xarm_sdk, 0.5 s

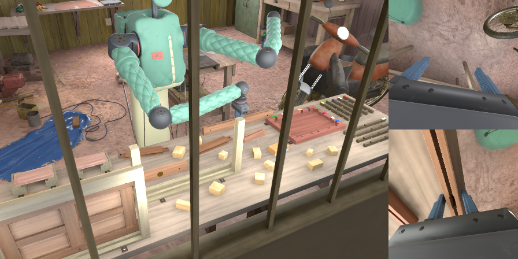R 585 268 30, 0 0 -100, -100 9 0, 40. L 247 768 283, 0 0 -100, 0 100 0, 110. Base. Camera 1906 -812 1038, -73 43 -54, 51 86 0
right.set_servo_cartesian([584.9, 267.6, 30.1, 179.9, 0.0, -95.0])
right.set_gripper_position(309)
left.set_servo_cartesian([246.7, 768.3, 282.8, -179.9, -0.1, -180.0])
left.set_gripper_position(850)
base.move(0.0, 0.0, 0.0)

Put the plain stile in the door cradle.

right.set_servo_cartesian([584.8, 267.8, 38.4, 180.0, 0.1, -95.0])
right.set_gripper_position(0)
left.set_servo_cartesian([246.6, 768.2, 282.9, -179.8, -0.1, -180.0])
base.move(0.1, 0.0, 0.0)
